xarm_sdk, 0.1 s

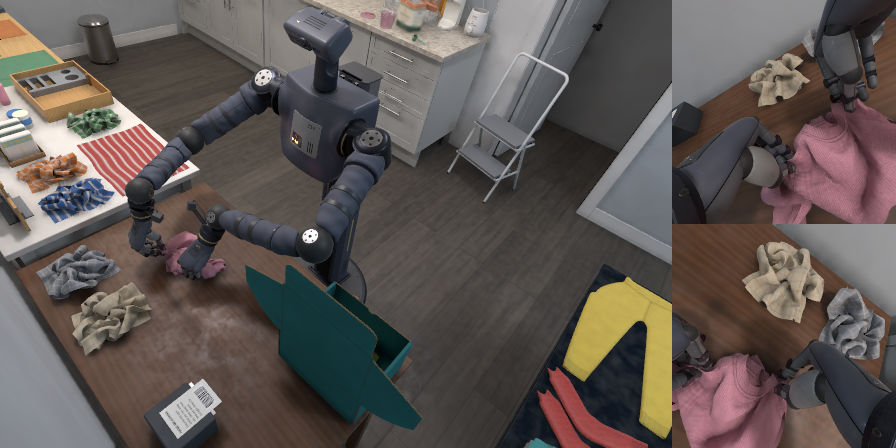R 594 -134 47, -44 12 -89, 90 2 -44, 0, tips 15 39 124, 22 50 126, 8 52 126, -13 47 121, -28 49 109. L 555 -13 32, -6 -14 -99, -99 -10 7, 0, tips 16 -35 124, 22 -50 126, 4 -49 126, -13 -47 121, -28 -49 109. Base. Camera 877 757 1057, -56 -43 -71, -69 72 11
right.set_servo_cartesian([594.0, -133.5, 46.6, -153.5, -6.5, 88.3])
right.set_gripper_position(0)
right.move_thumb(14.7, 39.0, 124.1)
right.move_index(22.4, 50.4, 125.8)
right.move_middle(8.4, 51.9, 126.4)
right.move_ring(-12.6, 47.2, 121.4)
right.move_little(-28.0, 49.2, 109.5)
left.set_servo_cartesian([555.3, -12.9, 31.6, 175.8, -7.9, -83.5])
left.set_gripper_position(3)
left.move_thumb(15.9, -34.6, 124.5)
left.move_index(22.0, -50.5, 125.7)
left.move_middle(4.2, -49.3, 126.2)
left.move_ring(-12.8, -46.9, 121.2)
left.move_little(-27.9, -48.7, 109.1)
base.move(0.0, 0.0, 0.0)

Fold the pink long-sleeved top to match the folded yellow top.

right.set_servo_cartesian([594.0, -134.9, 57.1, -155.7, -6.2, 88.6])
right.move_thumb(21.1, 80.1, 100.0)
right.move_index(18.3, 24.7, 112.5)
right.move_middle(4.6, 37.8, 118.8)
right.move_ring(-12.5, 47.3, 121.1)
right.move_little(-28.0, 49.1, 109.5)
left.set_servo_cartesian([557.3, -12.3, 44.4, 175.8, -7.9, -86.0])
left.set_gripper_position(0)
left.move_thumb(16.9, -57.6, 116.5)
left.move_index(20.0, -35.5, 119.8)
left.move_middle(4.2, -41.3, 122.2)
left.move_ring(-12.7, -46.7, 121.2)
